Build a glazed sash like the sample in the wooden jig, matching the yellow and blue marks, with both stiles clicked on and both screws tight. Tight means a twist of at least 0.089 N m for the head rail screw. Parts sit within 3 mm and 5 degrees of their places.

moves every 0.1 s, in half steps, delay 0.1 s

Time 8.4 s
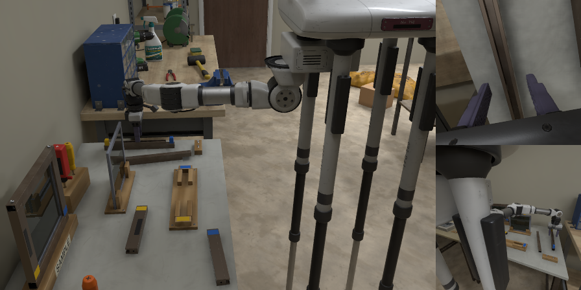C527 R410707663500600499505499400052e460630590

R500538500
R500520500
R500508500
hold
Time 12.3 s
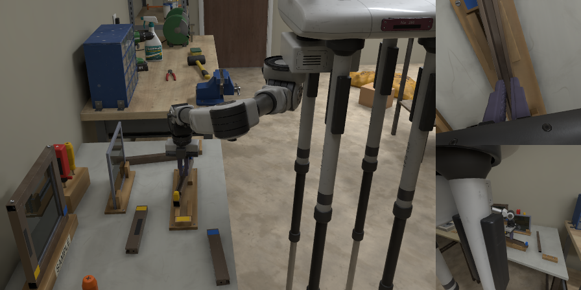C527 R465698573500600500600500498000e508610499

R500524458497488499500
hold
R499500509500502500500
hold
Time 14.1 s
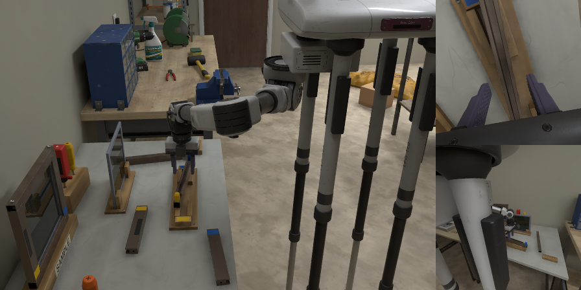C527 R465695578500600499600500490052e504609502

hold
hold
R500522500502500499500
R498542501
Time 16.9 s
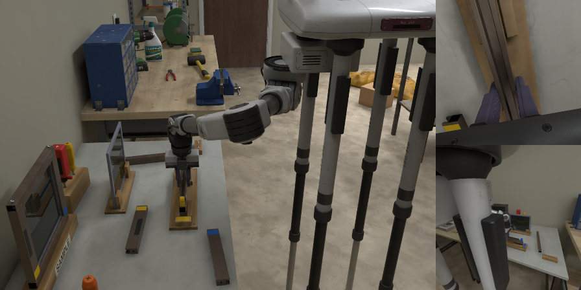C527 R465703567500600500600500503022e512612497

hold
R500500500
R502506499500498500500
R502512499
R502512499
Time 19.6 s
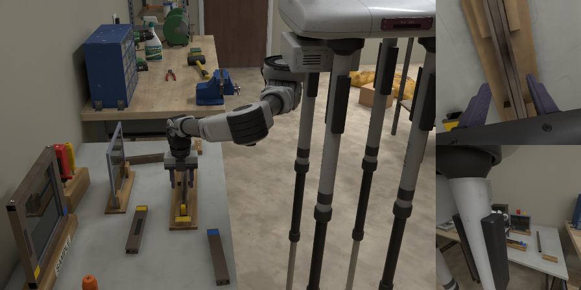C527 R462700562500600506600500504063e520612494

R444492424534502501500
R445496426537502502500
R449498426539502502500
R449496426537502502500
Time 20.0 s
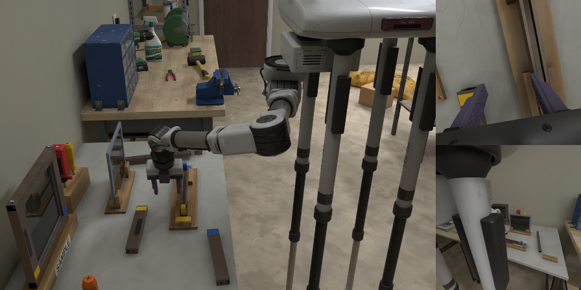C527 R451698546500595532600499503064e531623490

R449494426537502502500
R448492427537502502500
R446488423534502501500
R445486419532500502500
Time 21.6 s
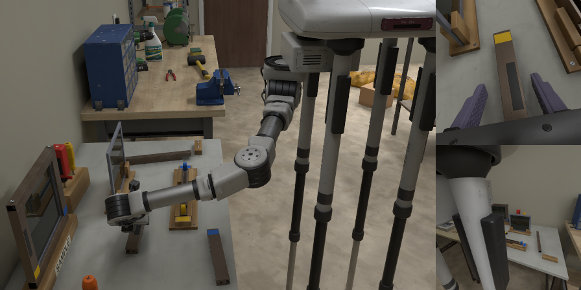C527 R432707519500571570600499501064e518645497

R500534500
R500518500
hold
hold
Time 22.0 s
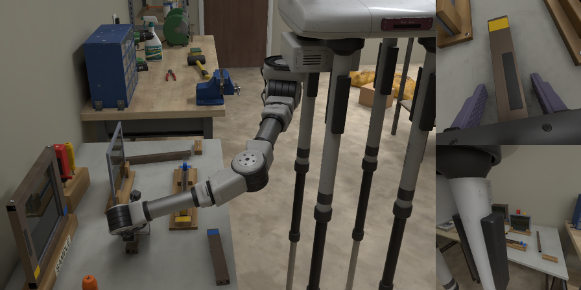C527 R432713519500571570600499501064e517648498

R500500500500502500460
R500500500500502500460
R500500500500500500460
R500500500500500500460
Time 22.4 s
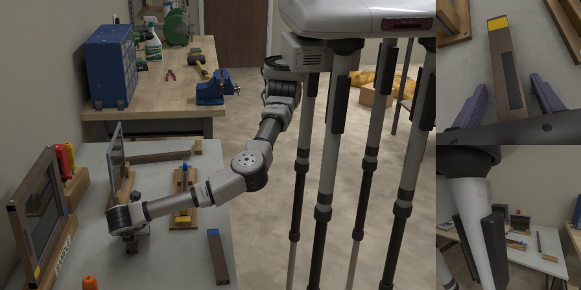C527 R432713519501571570600499500041e517648499

R500500500500500500460
R500500500
hold
hold
R500480500499500503500
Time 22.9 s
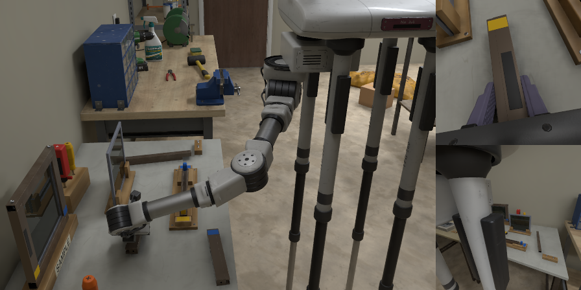C527 R432713518501571570600499500036e517648499

R501460502496502508500
R501452508493506517500
R501456515490512527500
R501460516489514529500
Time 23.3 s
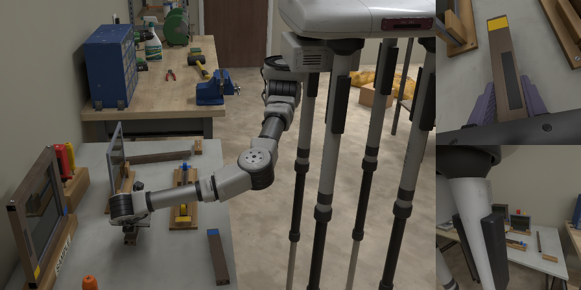C527 R432704521494575566599514493036e523644495

R501462516488514532500
R501464516488514532500
R503468516485516530500
R501470515484516529500
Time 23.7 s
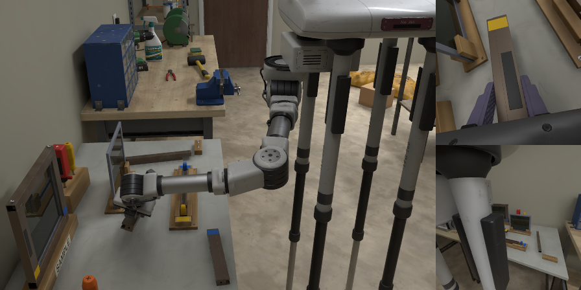C527 R432697524484579560593533482036e532642492

R501470515484516529500
R501472515482516527500
R501474515482514527500
R501474515482516527500
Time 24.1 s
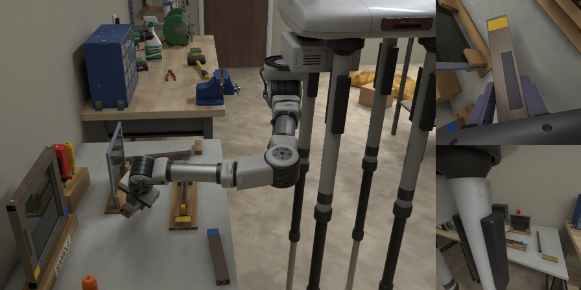C527 R432691527473582551581548466036e538640491

R502472512479516526500
R502472512479516524500
R502474512479516524500
R501474515479516524500
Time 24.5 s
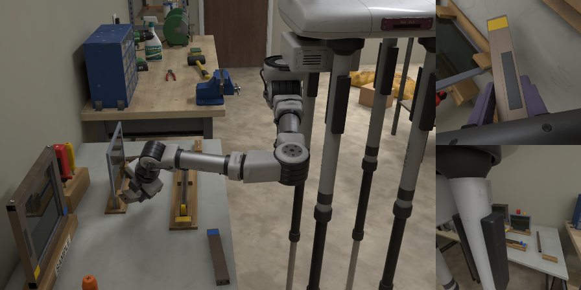C527 R433685529463583542566555449036e543637490

R501474515476516523500
R502474512476516523500
R503474514476516521500
R503474514474516522500
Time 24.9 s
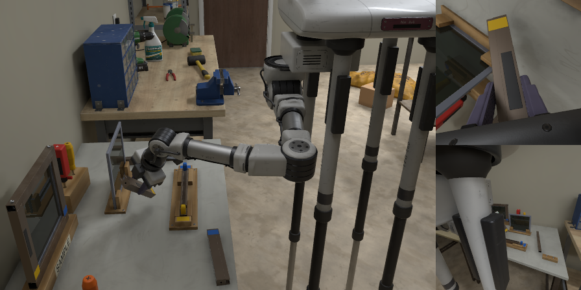C527 R433680532454583532549554432036e547634489

R501474515473518520500
R501472515472518518500
R503472514472516518500
R503472516472514518500
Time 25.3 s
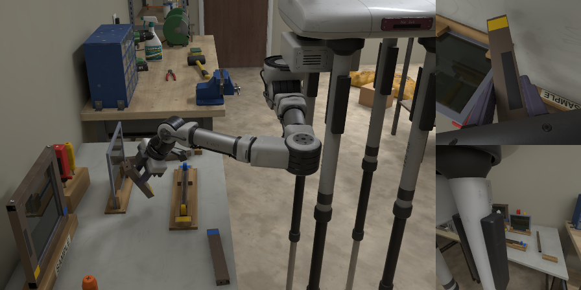C527 R433673536444580520530542415036e549629489

R503472516472514516500
R502472518471516514500
R502472518471516514500
R503476516475512513500
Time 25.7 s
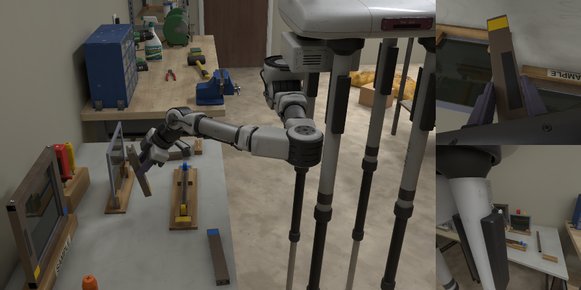C527 R433668539438578511518527405036e549623488

R505482513482508508500
R503490508489504504500
R499496503496502501500
hold
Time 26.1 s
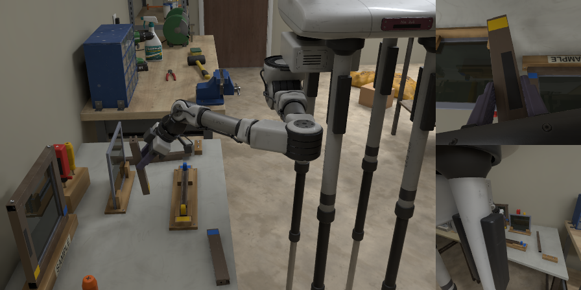C527 R434665541435576506513519403036e548620488

hold
B499500500
B492503500
B478509500
B464515500
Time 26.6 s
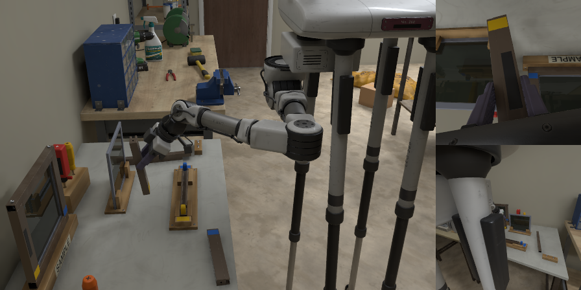C527 R435666540435576506513519403036e552620487

B454519500
B450521500
B453519500
B461516500
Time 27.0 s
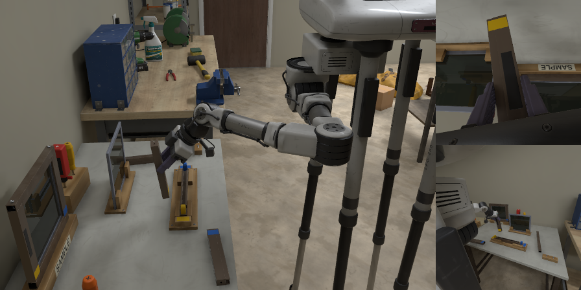C527 R456665533435576506513519403036e573620480

B474510500
B490504500
hold
hold
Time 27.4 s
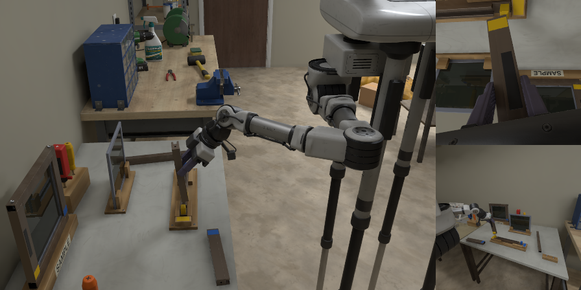C527 R466665529435576506513519403036e580620477

R500500500
hold
hold
hold
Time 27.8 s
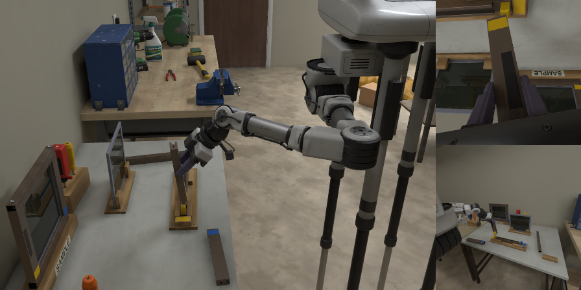C527 R465665530435576506513519403036e579620477

hold
hold
R505496509494502502500
R508492518487506505500
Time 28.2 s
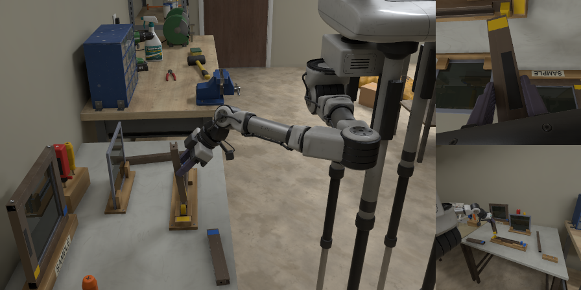C527 R465665530435576505512518402036e579620477

R510490524479510507500
R510492524475510508500
R508510516479508507500
R504524507487506505500
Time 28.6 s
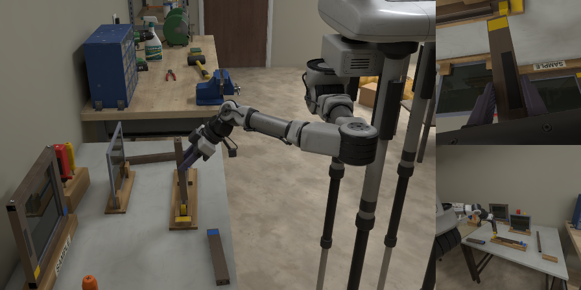C527 R467664535431572499506504400036e577617477

R503520501
R500508500498500501500
hold
hold
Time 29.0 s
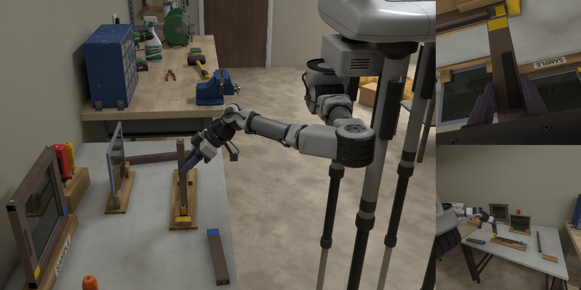C527 R468667535430571497504499400036e576619477

R497508497
R494520496499500503500
R495526498
R497528499
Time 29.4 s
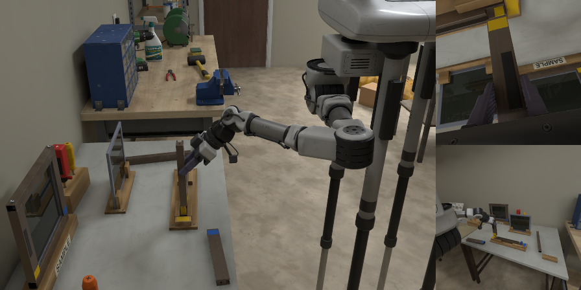C527 R467670534429571497504499400036e576621477

R499528498
R500528500
R500524500
R497520499501500497500
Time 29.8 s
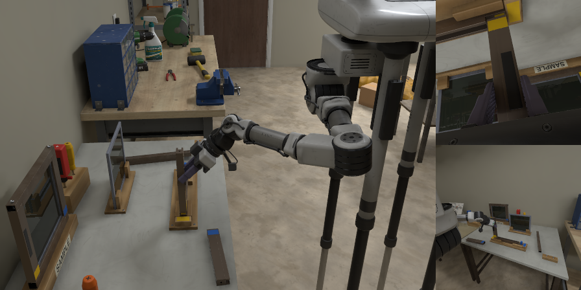C527 R467676534429571497504499400036e576625477

R497522499
R496528499
R494534500502498495500
R491538499502498493500
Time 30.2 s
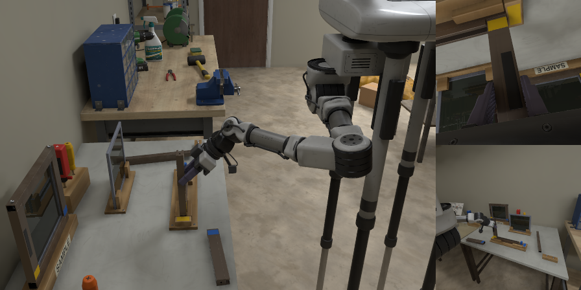C527 R466677534429570497504499400036e575626477

hold
hold
R497528499502500493500
R500518500501500496500
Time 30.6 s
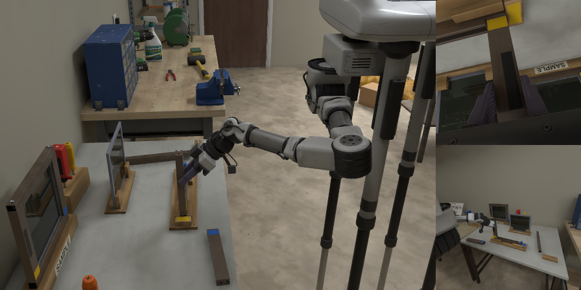C527 R466677534429570497504499400036e576626477

R502508499
R503498501499500498500
R503490501e498496501
R503482501
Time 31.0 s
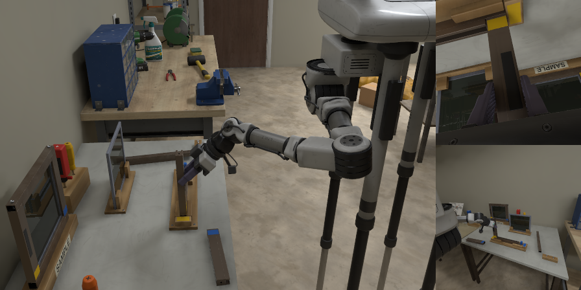C527 R466676534428570496504499400036e576626477

R502484499
hold
R502498499
hold
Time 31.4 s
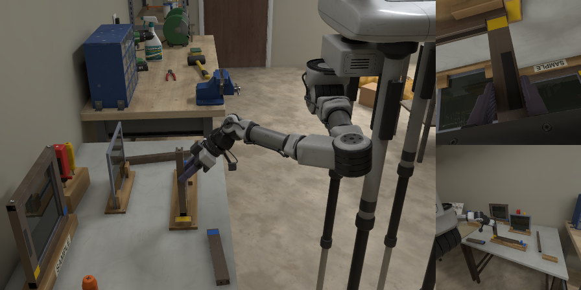C527 R466674534429570496504499400036e576625477

R502502499
R502510499
R502520499499500498529
hold
R502506499
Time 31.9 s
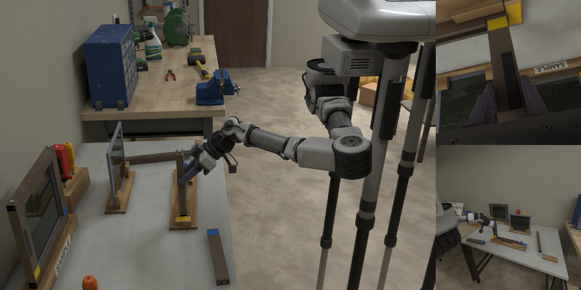C527 R466677534429570497504499400036e576627477

R502502499499500498500
R500502500
hold
R503498501
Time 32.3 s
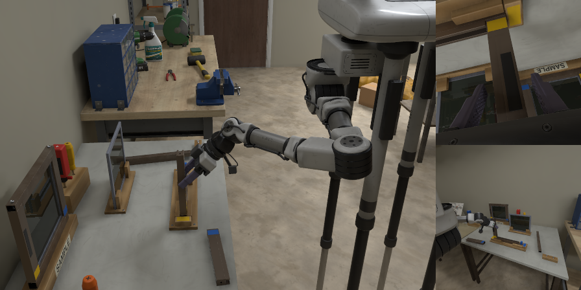C527 R467677534429570496504499400065e576626477

R520482502
R534466501502498499500
R541458497508494499500
R542462492515488499500
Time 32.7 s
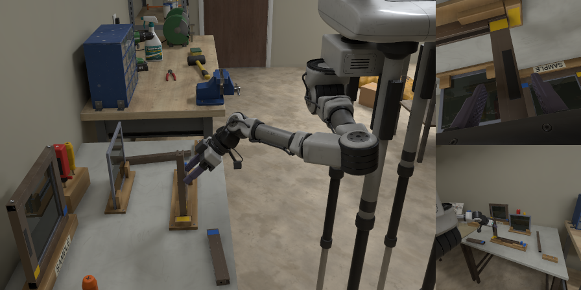C527 R473671534429571497506502400065e582622477

R531474485523484499500
R518488477528480497500
R510494473532478495500
R509496476532476495500
